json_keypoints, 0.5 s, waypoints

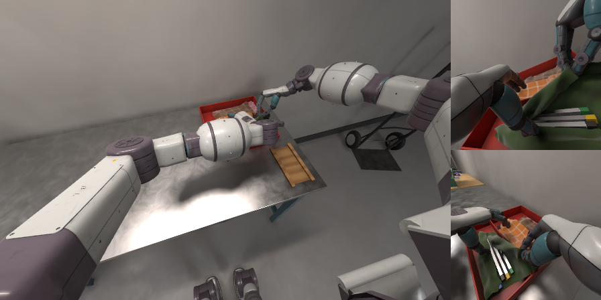R 740 -367 95, -32 40 -86, 78 63 0, 0, tips 22 54 151, 32 70 154, 6 67 153. L 698 -231 62, 35 6 -94, -87 -36 -35, 100, tips 22 2 153, 30 -118 155, 6 -118 155. Base. Head -14 54. Camera 164 -18 673, 56 -14 -81, -25 -97 0
{"right": {"points": [778.2, -415.0, 198.4, 732.3, -373.4, 95.1, 747.9, -360.9, 95.2], "thumb": [21.6, 53.7, 151.0], "index": [31.9, 69.5, 154.3], "middle": [6.4, 67.1, 153.2]}, "left": {"points": [656.2, -238.1, 173.9, 646.2, -252.6, 40.9, 750.0, -209.4, 82.4], "thumb": [21.6, 2.4, 153.1], "index": [30.1, -117.5, 154.7], "middle": [5.6, -118.3, 154.7]}, "base": [0.0, 0.0, 0.000], "head": [-0.250, 0.951]}

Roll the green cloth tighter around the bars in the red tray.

{"right": {"points": [778.3, -415.2, 198.6, 732.4, -373.6, 95.3, 748.0, -361.0, 95.4], "thumb": [24.9, 77.4, 139.9], "index": [29.5, 49.3, 145.3], "middle": [6.8, 58.7, 148.9]}, "left": {"points": [663.7, -238.0, 172.4, 653.6, -252.6, 39.3, 757.9, -209.2, 81.1], "thumb": [21.2, 2.5, 153.1], "index": [30.1, -117.7, 154.7], "middle": [5.6, -118.8, 154.7]}, "base": [0.0, 0.1, 0.000], "head": [-0.248, 0.951]}
